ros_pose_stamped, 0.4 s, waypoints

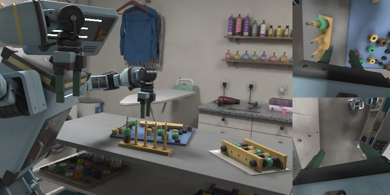R 308 -379 1193, 0 0 -100, 0 100 0, 110. L 425 375 991, -1 -1 -100, 30 95 -1, 50. Base. Camera 644 -1252 1338, -13 98 -15, 99 14 4
right_pose: {position: {x: 0.3078, y: -0.3793, z: 1.1933}, orientation: {x: 0.000, y: -1.000, z: 0.000, w: 0.000}}
right_gripper: {position: 0.1100}
left_pose: {position: {x: 0.4248, y: 0.3753, z: 0.9911}, orientation: {x: -0.152, y: -0.988, z: 0.006, w: 0.004}}
left_gripper: {position: 0.0505}
base: {forward: 0.0000, left: 0.0000, turn_left: 0.000}

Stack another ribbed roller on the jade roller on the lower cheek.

right_pose: {position: {x: 0.3076, y: -0.3792, z: 1.1933}, orientation: {x: 0.000, y: -1.000, z: 0.000, w: 0.001}}
left_pose: {position: {x: 0.5232, y: 0.4593, z: 0.9102}, orientation: {x: -0.152, y: -0.988, z: 0.004, w: -0.002}}
base: {forward: -0.0001, left: 0.0000, turn_left: 0.000}
